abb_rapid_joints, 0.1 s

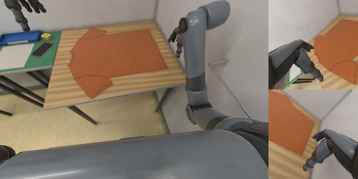R joints 25 17 2 121 15 -107 14, 561 -268 203, 0 1 -100, 100 0 0, 96, tips 17 -13 122, 29 106 123, 6 107 125, -18 107 121. L joints 48 87 -14 123 82 -89 47, 533 290 386, 0 0 -100, -100 0 0, 96, tips 17 13 122, 29 -106 123, 6 -107 125, -18 -107 121. Torso joints 626. Base. Camera 118 -7 564, 50 -5 -86, -10 -99 0
T_ROB_R: MoveAbsJ [24.9,17.2,1.7,120.9,15.1,-107.1,13.7], vmax, fine, tool0;
T_ROB_R: g_MoveTo 96.0;
T_ROB_R: Set_thumb [16.9,-12.7,121.9];
T_ROB_R: Set_index [29.1,106.0,123.5];
T_ROB_R: Set_middle [5.6,107.0,124.6];
T_ROB_R: Set_ring [-18.0,106.8,121.1];
T_ROB_L: MoveAbsJ [48.1,87.1,-14.5,122.6,82.2,-89.2,46.8], vmax, fine, tool0;
T_ROB_L: g_MoveTo 96.0;
T_ROB_L: Set_thumb [16.9,12.6,122.0];
T_ROB_L: Set_index [29.1,-106.0,123.5];
T_ROB_L: Set_middle [5.6,-106.9,124.6];
T_ROB_L: Set_ring [-18.0,-107.0,121.0];
Set_torso [625.7];
Set_base [0.0,0.0,0.0];

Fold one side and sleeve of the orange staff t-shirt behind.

T_ROB_R: MoveAbsJ [24.5,17.1,1.4,120.4,14.9,-106.2,13.6], vmax, fine, tool0;
T_ROB_R: Set_thumb [17.0,-7.7,122.9];
T_ROB_R: Set_index [29.1,102.0,124.5];
T_ROB_R: Set_middle [5.6,102.0,124.6];
T_ROB_R: Set_ring [-18.0,101.8,121.1];
T_ROB_L: MoveAbsJ [46.6,87.5,-14.5,124.2,81.2,-88.5,48.9], vmax, fine, tool0;
T_ROB_L: Set_thumb [16.9,8.6,123.0];
T_ROB_L: Set_index [29.1,-102.0,124.5];
T_ROB_L: Set_middle [5.6,-101.9,124.6];
T_ROB_L: Set_ring [-18.0,-102.0,121.0];
